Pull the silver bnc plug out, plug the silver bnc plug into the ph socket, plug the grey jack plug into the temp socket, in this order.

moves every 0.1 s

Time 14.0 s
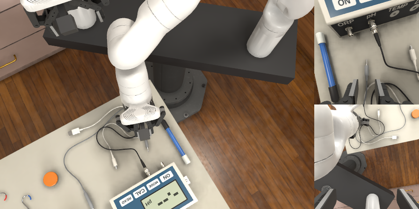C572 R457630334507600496405506469085e427564411 L487703294507593464402500479026e540583348

L501510494503499501500
L503516492505500501500
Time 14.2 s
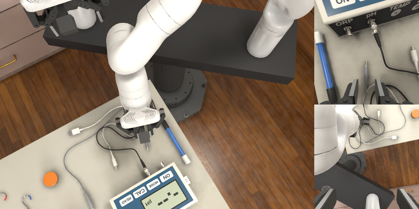C572 R457630334507600496405506469085e427564411 L487705293507594467402500479026e540584345

L502518493505501501500
L501516494503500501500
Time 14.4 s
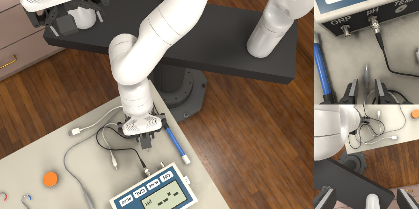C572 R457630334507600496405506469085e427564411 L488709291507595470402500479023e540586342

L500512496
L500508497500500500500
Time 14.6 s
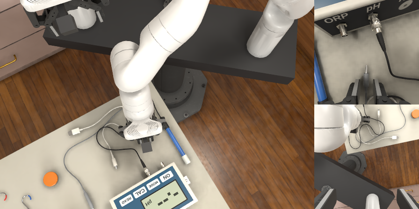C572 R457630334507600496405506469085e427564411 L488712290506596471402500479020e539587340

L501508497
hold
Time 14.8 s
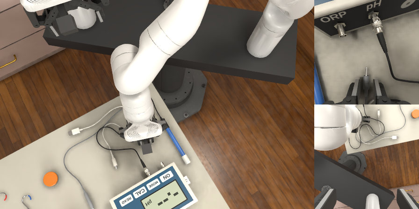C572 R457630334507600496405506469085e427564411 L488713289506596471402500479020e538588339

L501501500
hold
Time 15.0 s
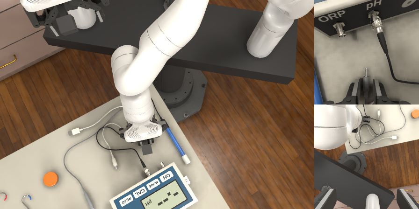C572 R457630334507600496405506469085e427564411 L488714289506596471402500479020e538588339

L500500500500500500480
hold
hold
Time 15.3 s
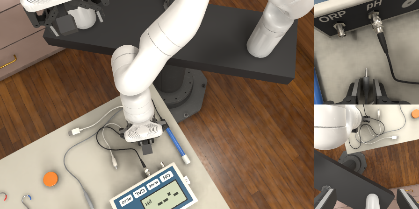C572 R457630334507600496405506469085e427564411 L488714289506596471402500479020e538588339

hold
hold
